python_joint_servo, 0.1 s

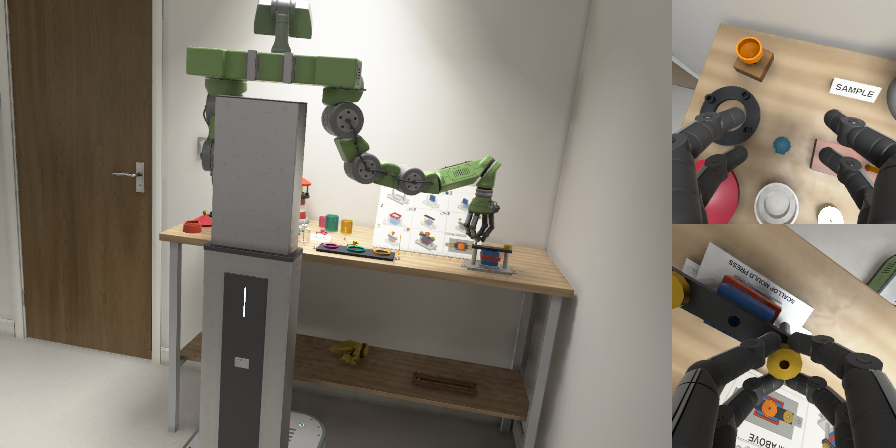R joints 61 29 37 40 51 -136 -134, 351 -681 115, 0 0 -100, -56 83 0, 4, tips 19 -9 146, 18 11 146, -18 8 145, -18 -8 146. L joints 15 -27 77 64 29 -98 118, 568 329 149, 52 15 -84, 24 -97 -3, 64, tips 18 40 147, 18 -40 146, -18 -40 146, -18 40 147. Torso joints 812. Base. Camera -1554 -535 544, 96 19 -22, 21 -97 8
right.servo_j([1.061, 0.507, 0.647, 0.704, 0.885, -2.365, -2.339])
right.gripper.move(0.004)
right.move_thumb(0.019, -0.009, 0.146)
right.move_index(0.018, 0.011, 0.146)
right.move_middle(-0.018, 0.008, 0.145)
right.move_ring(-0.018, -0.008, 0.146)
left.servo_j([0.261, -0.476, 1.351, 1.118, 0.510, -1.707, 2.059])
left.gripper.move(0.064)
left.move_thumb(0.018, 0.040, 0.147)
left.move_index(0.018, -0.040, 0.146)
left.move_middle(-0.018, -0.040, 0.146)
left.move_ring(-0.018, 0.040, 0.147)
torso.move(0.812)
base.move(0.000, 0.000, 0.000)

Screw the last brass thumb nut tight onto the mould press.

right.servo_j([1.058, 0.498, 0.627, 0.721, 0.864, -2.331, -2.359])
right.gripper.move(0.000)
right.move_thumb(0.019, -0.006, 0.144)
right.move_index(0.018, 0.006, 0.144)
right.move_middle(-0.018, 0.003, 0.143)
right.move_ring(-0.018, -0.003, 0.144)
left.gripper.move(0.065)
